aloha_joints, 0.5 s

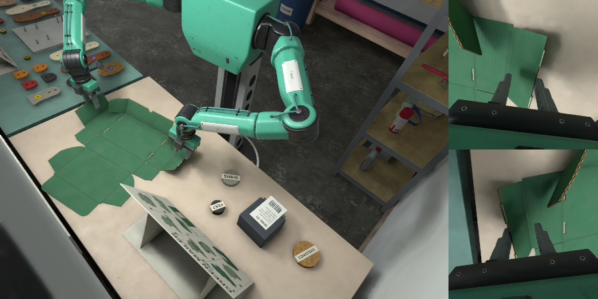R joints 89 65 -113 108 89 -63 38, 511 -352 63, -2 13 -99, -6 99 13, 40. L joints 86 38 -110 114 79 -64 83, 485 115 64, 0 -12 -99, -7 99 -12, 41. Torso joints 663. Base. Camera 1066 579 987, -58 -28 -76, -55 83 11
[1.504, 0.657, -1.914, 1.993, 1.379, -1.124, 1.444, 0.37, 1.555, 1.138, -1.967, 1.888, 1.548, -1.103, 0.664, 0.36, 0.663, 0.000, 0.000, 0.000]

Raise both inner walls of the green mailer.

[1.492, 0.658, -1.875, 2.003, 1.392, -1.075, 1.440, 0.36, 1.551, 1.145, -1.936, 1.904, 1.617, -1.085, 0.647, 0.36, 0.663, 0.000, 0.000, 0.000]
